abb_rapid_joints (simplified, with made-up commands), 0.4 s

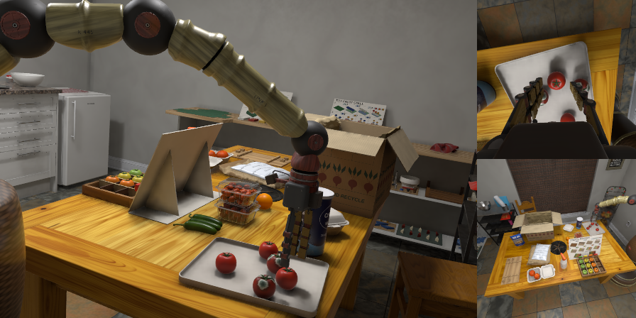R joints 39 51 21 52 0 56 41, 627 -487 874, -1 0 -100, -99 -17 1, 62. Torso joints 251. Base. Camera -201 -967 1302, 76 62 -22, 65 -76 11
MoveAbsJ [39.2,51.1,21.1,51.7,-0.3,56.3,41.1], v10, fine, tool0;
g_MoveTo 61.8;
Set_torso [250.8];
Set_base [0.0,0.0,0.0];

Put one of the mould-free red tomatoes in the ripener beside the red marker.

MoveAbsJ [39.1,50.5,21.3,52.2,-0.3,56.0,41.2], v10, fine, tool0;
Set_base [0.0,-0.1,0.0];
